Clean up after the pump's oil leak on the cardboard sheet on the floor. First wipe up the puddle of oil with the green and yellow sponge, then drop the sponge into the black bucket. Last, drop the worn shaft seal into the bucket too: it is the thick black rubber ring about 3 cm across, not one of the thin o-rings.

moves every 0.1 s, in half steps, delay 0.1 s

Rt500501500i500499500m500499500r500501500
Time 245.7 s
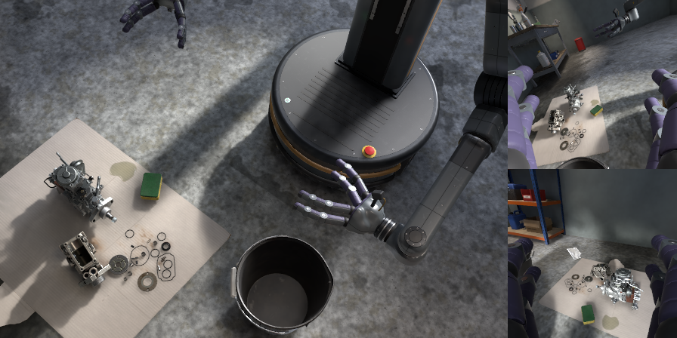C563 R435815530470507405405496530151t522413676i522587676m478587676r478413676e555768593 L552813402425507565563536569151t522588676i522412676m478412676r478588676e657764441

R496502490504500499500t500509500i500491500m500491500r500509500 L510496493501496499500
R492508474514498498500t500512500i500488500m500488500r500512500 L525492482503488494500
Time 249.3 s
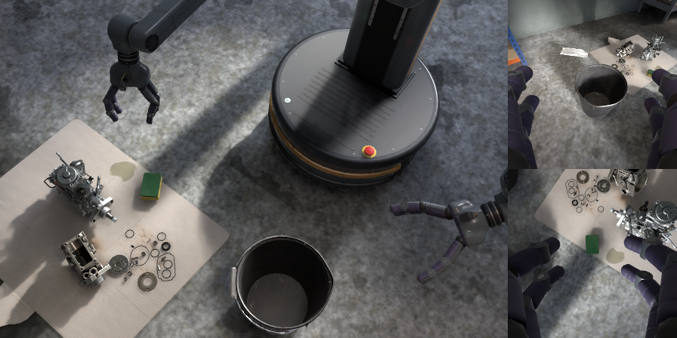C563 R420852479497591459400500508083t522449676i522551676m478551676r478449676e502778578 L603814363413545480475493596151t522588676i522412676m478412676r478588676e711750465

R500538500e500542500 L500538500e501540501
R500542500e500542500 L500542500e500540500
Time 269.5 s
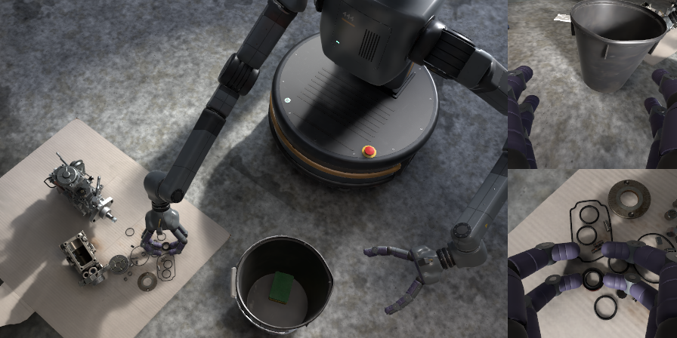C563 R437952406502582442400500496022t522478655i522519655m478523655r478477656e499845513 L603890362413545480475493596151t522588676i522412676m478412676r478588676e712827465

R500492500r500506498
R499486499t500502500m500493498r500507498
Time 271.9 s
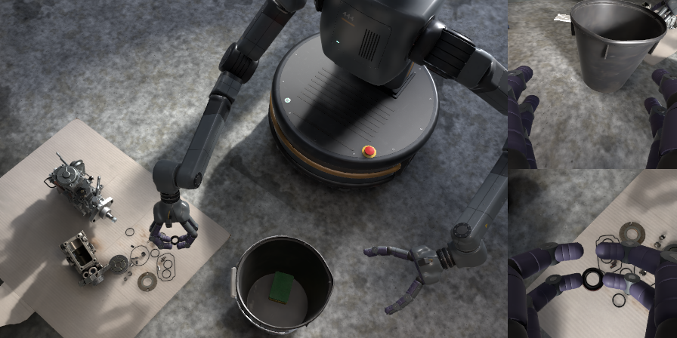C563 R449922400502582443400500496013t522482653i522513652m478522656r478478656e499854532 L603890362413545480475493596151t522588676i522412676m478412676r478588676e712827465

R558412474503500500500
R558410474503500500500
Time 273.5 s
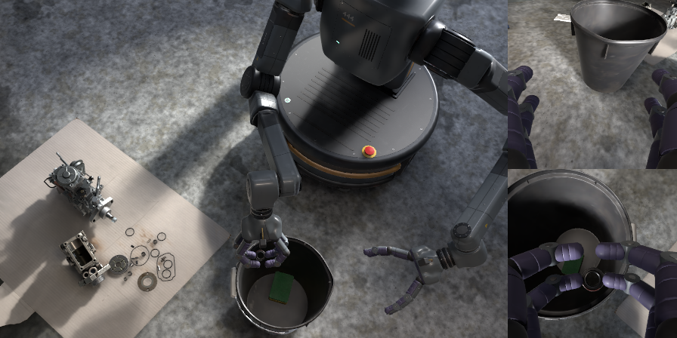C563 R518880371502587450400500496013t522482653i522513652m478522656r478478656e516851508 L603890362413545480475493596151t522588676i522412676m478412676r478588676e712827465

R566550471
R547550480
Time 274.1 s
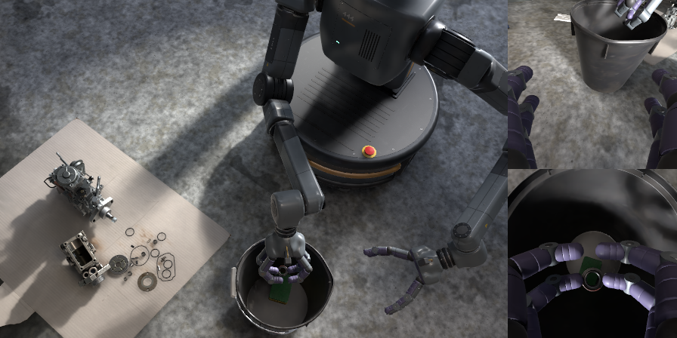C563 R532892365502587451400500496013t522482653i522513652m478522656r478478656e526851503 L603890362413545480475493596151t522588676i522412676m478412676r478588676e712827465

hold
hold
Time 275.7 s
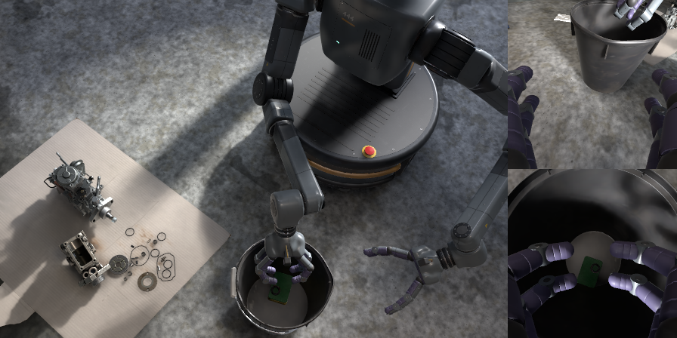C563 R532893365502587451400500496041t522470656i522530656m478531656r478469656e526851504 L603890362413545480475493596151t522588676i522412676m478412676r478588676e712827465

hold
hold
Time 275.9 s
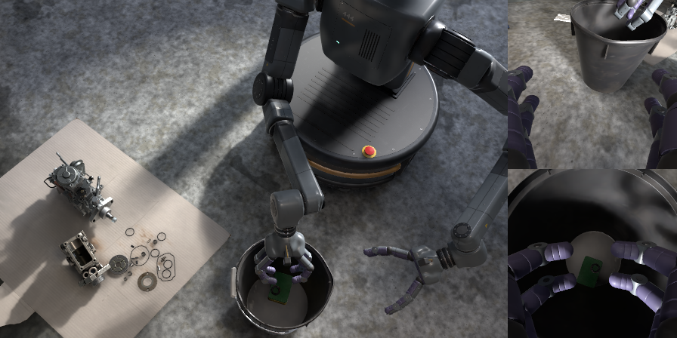C563 R532893365502587451400500496042t522469656i522531656m478531656r478469656e526851504 L603890362413545480475493596151t522588676i522412676m478412676r478588676e712827465

R500496500t500497500i500503500m500503500r500497500
R500480506t500494507i500512514m500511514r500489514
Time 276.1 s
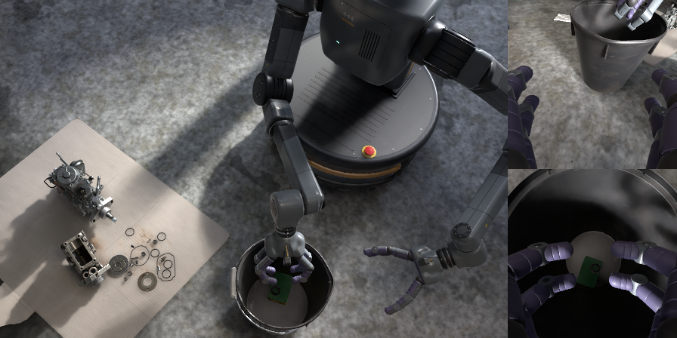C563 R532892365502587451400500496043t522469656i522531656m478531656r478469656e526851504 L603890362413545480475493596151t522588676i522412676m478412676r478588676e712827465

R500462511t500484519i500517520m500517520r500483520e489498502
R499446517t500484518e484498504
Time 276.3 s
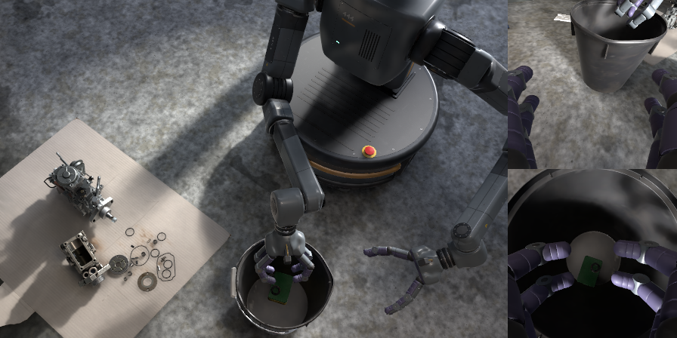C563 R532890366502587450400500496053t522465660i522538663m478538663r478462663e526851504 L603890362413545480475493596151t522588676i522412676m478412676r478588676e712827465

R498434524t500488512i500508508m500508508r500492508
R497426535t500494504
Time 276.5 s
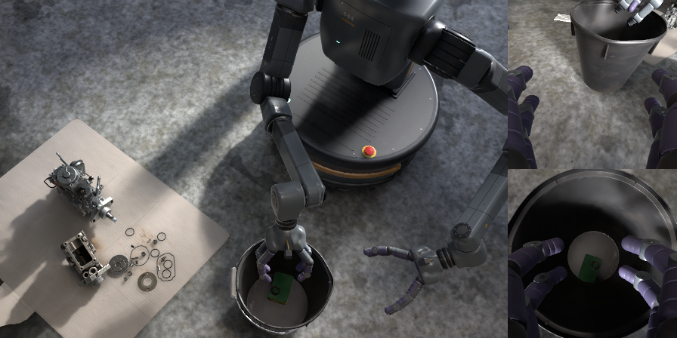C563 R532883368502587450400500496076t522453674i522548675m478548675r478452675e524851505 L603890362413545480475493596151t522588676i522412676m478412676r478588676e712827465

R497426544
R498430545t500500499
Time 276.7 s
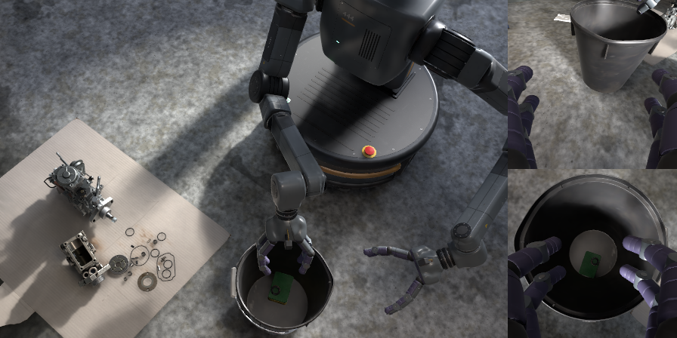C563 R532875372502587450400500496080t522450677i522549676m478549676r478451676e523852506 L603890362413545480475493596151t522588676i522412676m478412676r478588676e712827465

R497438544
R497452538
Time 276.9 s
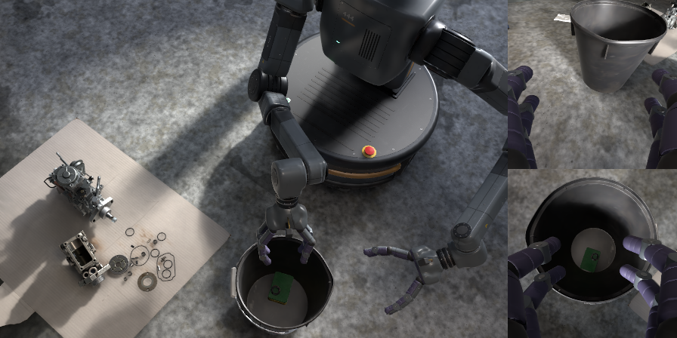C563 R532868377502587450400500496080t522450676i522550676m478549676r478451676e522853508 L603890362413545480475493596151t522588676i522412676m478412676r478588676e712827465

R499464531e490500507
R499480517
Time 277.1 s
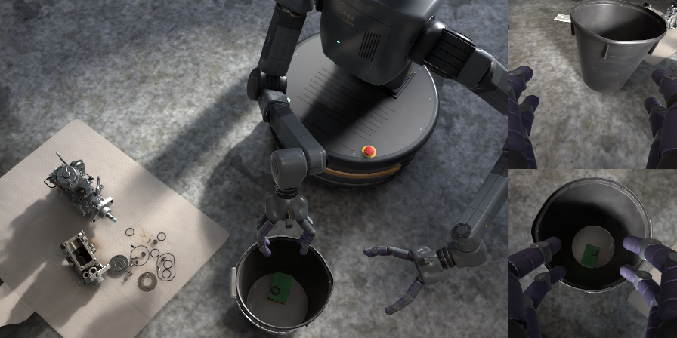C563 R531862382502587450400500496079t522451676i522550676m478549676r478451676e521854510 L603890362413545480475493596151t522588676i522412676m478412676r478588676e712827465

hold
hold
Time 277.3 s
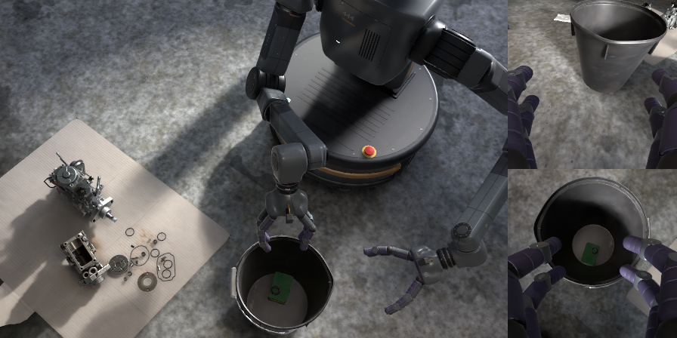C563 R531861382502587450400500496079t522451676i522550676m478549676r478451676e520854510 L603890362413545480475493596151t522588676i522412676m478412676r478588676e712827465

R500500500
hold
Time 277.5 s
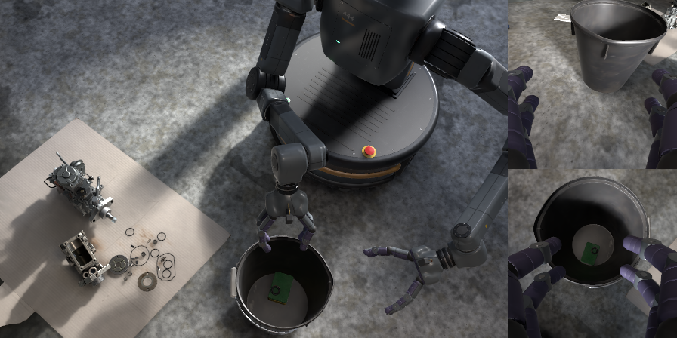C563 R531861382502587451400500496079t522451676i522550676m478549676r478451676e520854510 L603890362413545480475493596151t522588676i522412676m478412676r478588676e712827465

hold
hold
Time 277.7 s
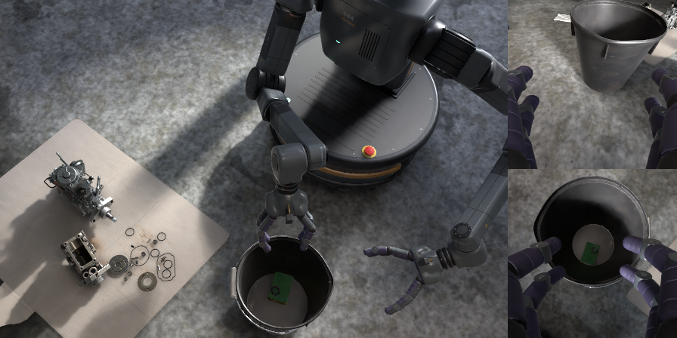C563 R531861382502587451400500496079t522451676i522550676m478549676r478451676e520854510 L603890362413545480475493596151t522588676i522412676m478412676r478588676e712827465

hold
hold
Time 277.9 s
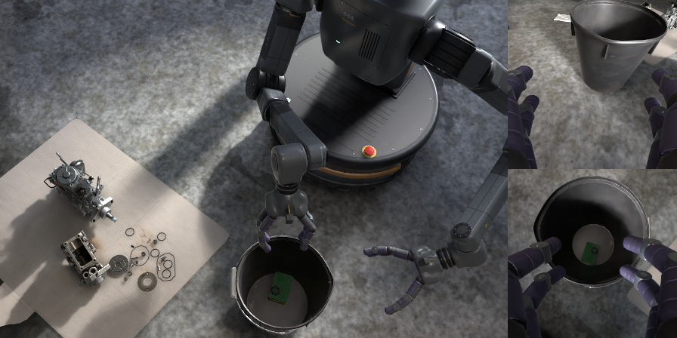C563 R531861382502587451400500496079t522451676i522550676m478549676r478451676e520854510 L603890362413545480475493596151t522588676i522412676m478412676r478588676e712827465

hold
hold
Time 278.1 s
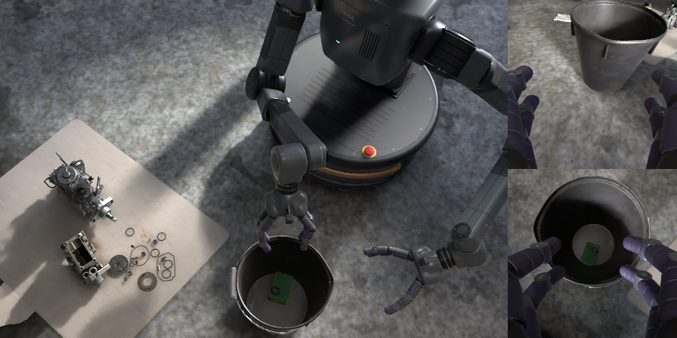C563 R531861382502587451400500496079t522451676i522550676m478549676r478451676e520854510 L603890362413545480475493596151t522588676i522412676m478412676r478588676e712827465

hold
hold
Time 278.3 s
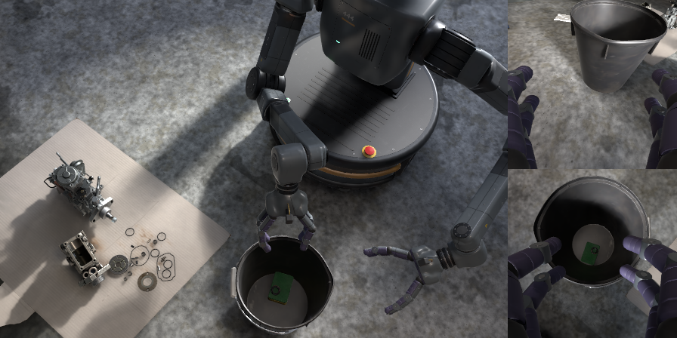C563 R531861382502587451400500496079t522451676i522550676m478549676r478451676e520854510 L603890362413545480475493596151t522588676i522412676m478412676r478588676e712827465

hold
hold
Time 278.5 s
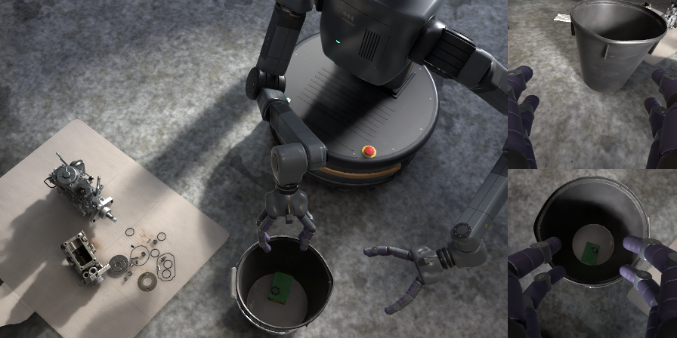C563 R531861382502587451400500496079t522451676i522550676m478549676r478451676e520854510 L603890362413545480475493596151t522588676i522412676m478412676r478588676e712827465

hold
hold
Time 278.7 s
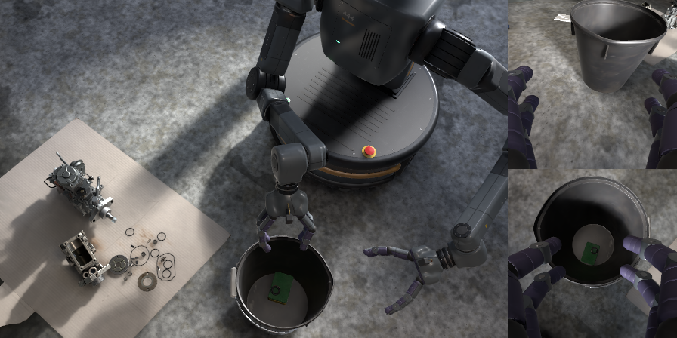C563 R531861382502587451400500496079t522451676i522550676m478549676r478451676e520854510 L603890362413545480475493596151t522588676i522412676m478412676r478588676e712827465

done
